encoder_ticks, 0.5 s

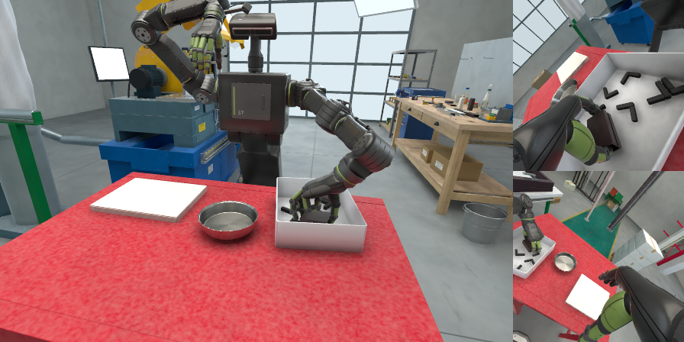R joints 142 29 -86 108 -74 96 -100, 356 -57 390, 0 0 -100, 100 0 0, 96, tips 15 -12 123, 21 106 124, 4 106 125, -13 107 122, -28 104 102. L joints 81 22 -57 13 93 -103 -112, 586 295 36, 0 0 -100, 25 97 0, 65, tips 15 -12 124, 24 -84 125, 6 -98 125, -10 -43 56, -22 -41 51. Torso joints 457. Camera 1216 278 399, -91 -20 -36, -22 97 1
3663,2379,1068,3274,1204,3146,911,96,15,-12,123,21,106,124,4,106,125,-13,107,122,-28,104,102,2972,2293,1402,2191,3109,872,774,65,15,-12,124,24,-84,125,6,-98,125,-10,-43,56,-22,-41,51,457

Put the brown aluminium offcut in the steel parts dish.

3663,2378,1068,3274,1204,3146,911,96,15,-12,123,21,106,124,4,106,125,-13,107,122,-28,104,102,2925,2362,1431,2339,3127,908,895,49,16,-20,124,23,-74,125,6,-98,125,-10,-43,55,-22,-41,51,457
